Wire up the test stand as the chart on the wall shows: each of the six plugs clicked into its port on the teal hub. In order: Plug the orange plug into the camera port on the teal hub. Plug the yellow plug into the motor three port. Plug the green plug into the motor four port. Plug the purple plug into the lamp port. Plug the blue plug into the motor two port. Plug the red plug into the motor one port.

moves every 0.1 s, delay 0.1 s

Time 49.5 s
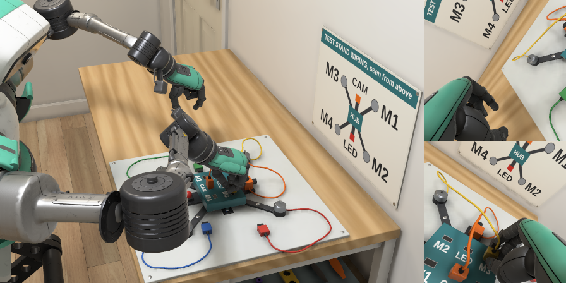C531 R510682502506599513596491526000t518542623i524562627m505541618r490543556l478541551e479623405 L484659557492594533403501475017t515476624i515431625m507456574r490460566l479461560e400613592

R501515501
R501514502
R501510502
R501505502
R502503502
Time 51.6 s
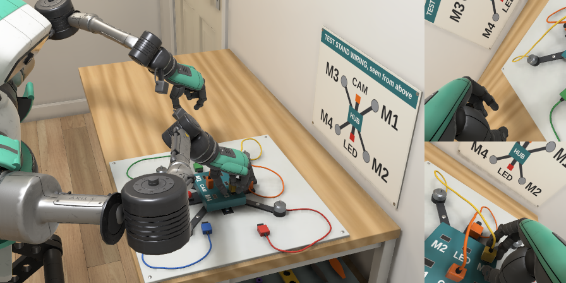C531 R511682501505599512596492526024t517526624i528570626m505561623r490541560l478539555e479623404 L484659558492594533403501475017t515476624i515431625m507456574r490460566l479461560e400613592

Ri497498500r500499505l501500502
Rm500503501r500499503
Rr500500502l501500502
Rl500500502
hold
R500500500499500500500t500501500i500499500m500499500
R501499503493500501500l500500501
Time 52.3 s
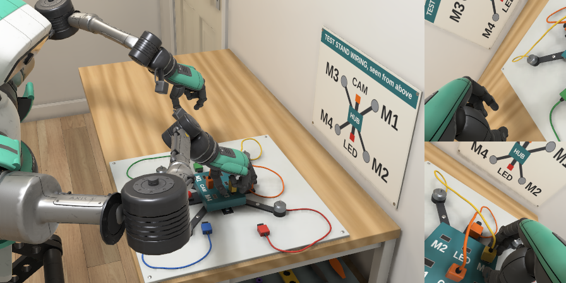C531 R511682501505599512596492526027t515526624i524568626m506567625r490541566l479539559e479623404 L484659558492594533403501475017t515476624i515431625m507456574r490460566l479461560e400613592

R502498505487499502500
R501498507485498503500
R501498507484497503500e501488529
R502497507484497503500
R501497506485498503500
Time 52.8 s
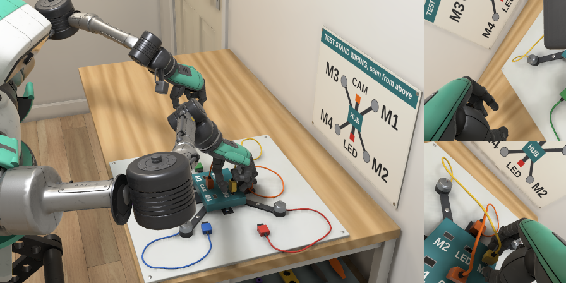C531 R512681503500599488595504530025t515527624i524567626m506566625r490541566l478539560e480618419 L484659558492594533403501475017t515476624i515431625m507456574r490460566l479461560e400612592

R500499504491499502500
hold
hold
hold
Rt500505500i500494500m500495500
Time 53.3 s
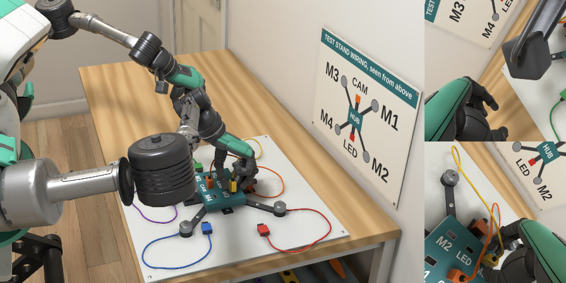C531 R512681504497597477595510531025t515527624i524567626m506566625r490541566l478539560e480618424 L484659558492594533403501475017t515476624i515431625m507456574r490460566l479461560e400612592

hold
Rt500505500i500494500m500495500
R500500500t500505500i499494500m500495500
Ri500494500m500495500
Rt499499500i500494500m500494500
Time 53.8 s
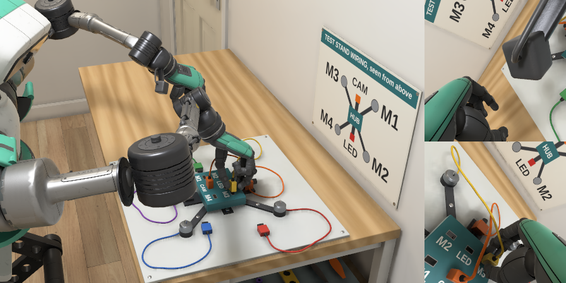C531 R512681504497597477595510531012t516532625i524559626m506560626r490541566l478539560e480618424 L484659558492594533403501475017t515476624i515431625m507456574r490460566l479461560e400612592

Ri500499500m500497500
Rt500508498i499496498m500498498r500500499l500500499
Rt501516495i498495497m500497497r500500497l501500497
Rt502520494i498492497m500495497
Rt502518494m500494497r500500497l501501497
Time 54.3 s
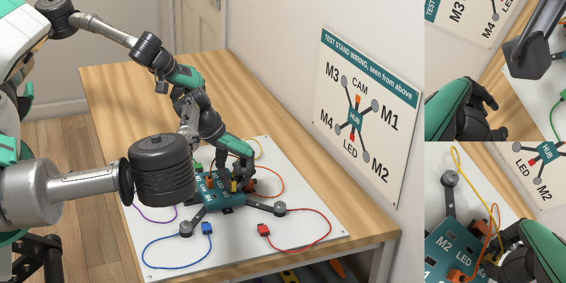C531 R511681504497597477595510531009t515533624i524557625m506557625r490541564l479539558e480618424 L484659558492594533403501475017t515476624i515431625m507456574r490460566l479461560e400612592

Rt502516495r500500497l501501497
Ri498491497m499493497r500500497
Rr500500497l500500498
R500499500
Rr500500497l500500498
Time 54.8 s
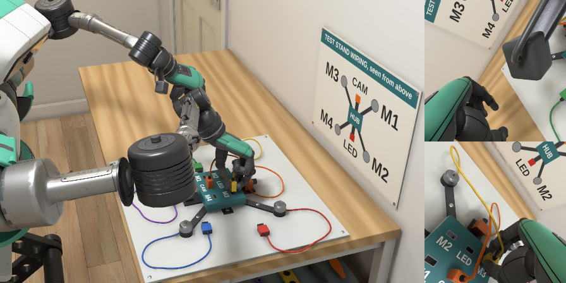C531 R511681504497597477595510531008t515534624i523557626m506557625r490540560l479540554e480618424 L484659558492594533403501475017t515476624i515431625m507456574r490460566l479461560e400612592

hold
hold
R499500498505500499500t502519493i499489496m500492496r499501498l500501499
R499501496510500498500t502520493
R499501495512501498500i498489496
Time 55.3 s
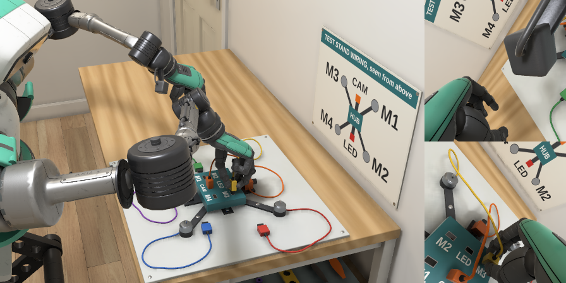C531 R511681504499599484595506531008t515534624i525556626m506557625r490541557l479541552e480618419 L484659558492594533403501475017t515476624i515431625m507456574r490460566l479461560e400612592

R498502495512501499500r500502499l500501499
R498502495512500499500t503520493m499491496
R498503496512500499500
R498504497508500499500
R499505499
